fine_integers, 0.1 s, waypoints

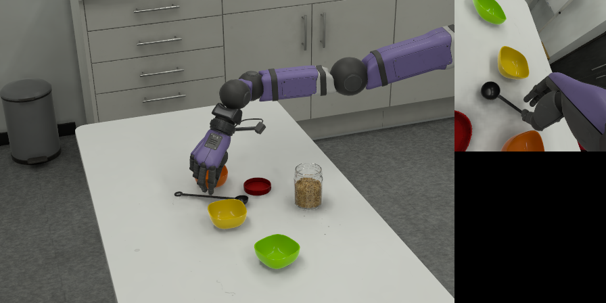R 746 0 43, 12 -12 -99, 68 74 0, 14, tips 15 33 122, 24 62 123, 6 62 122, -9 31 78, -18 32 70. Camera 1121 1599 971, -23 -86 -45, -96 27 -4
74639,36,4275,10800,27813,-970,1393,1497,3327,12163,2373,6212,12272,593,6227,12234,-869,3144,7837,-1847,3248,7027

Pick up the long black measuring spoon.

74639,36,3675,10922,27794,-929,1420,1480,3311,12166,2373,6233,12276,591,6247,12241,-870,3127,7785,-1810,3273,7073
